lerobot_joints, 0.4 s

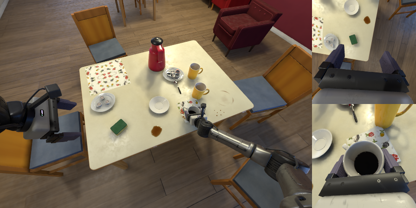R joints 6 47 -39 94 -19 -41 -98, 506 -396 810, 82 -20 -54, -24 -97 -1, 83. L joints 61 46 -43 118 -88 88 -27, 473 161 1202, 11 -54 -83, -99 -2 -12, 94. Torso joints 439. Base. Head -21 59. Camera 224 -24 1573, 49 -19 -85, -36 -93 0
{"right_j1.pos": 6.4, "right_j2.pos": 46.9, "right_j3.pos": -38.8, "right_j4.pos": 93.7, "right_j5.pos": -19.5, "right_j6.pos": -41.5, "right_j7.pos": -98.1, "right_grip.pos": 88, "left_j1.pos": 61.1, "left_j2.pos": 45.9, "left_j3.pos": -43.3, "left_j4.pos": 117.7, "left_j5.pos": -88.2, "left_j6.pos": 88.1, "left_j7.pos": -27.2, "left_grip.pos": 100, "t1.pos": 438.8, "forward.pos": 0.0, "left.pos": 0.0, "turn_left.pos": 0.0, "pan.pos": -20.9, "tilt.pos": 58.6}

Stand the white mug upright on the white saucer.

{"right_j1.pos": 7.5, "right_j2.pos": 48.4, "right_j3.pos": -39.2, "right_j4.pos": 97.1, "right_j5.pos": -16.5, "right_j6.pos": -44.3, "right_j7.pos": -99.8, "right_grip.pos": 80, "left_j1.pos": 61.2, "left_j2.pos": 45.8, "left_j3.pos": -43.4, "left_j4.pos": 117.7, "left_j5.pos": -88.2, "left_j6.pos": 88.1, "left_j7.pos": -27.2, "left_grip.pos": 100, "t1.pos": 438.9, "forward.pos": 0.0, "left.pos": 0.0, "turn_left.pos": 0.0, "pan.pos": -20.9, "tilt.pos": 58.6}
